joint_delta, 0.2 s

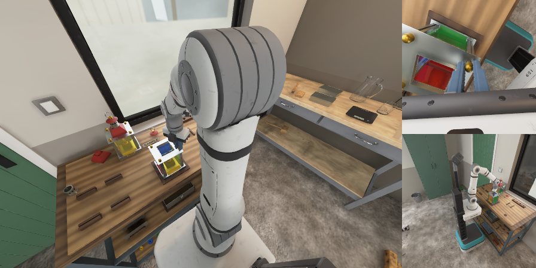R joints 6 1 130 0 48 51, 408 -40 202, 1 0 -100, -84 -54 0, 13. Torso joints 532. Base. Camera -8 105 707, 60 -39 -70, -55 -83 0

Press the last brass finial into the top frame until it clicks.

R496504503494495508487 B500500500
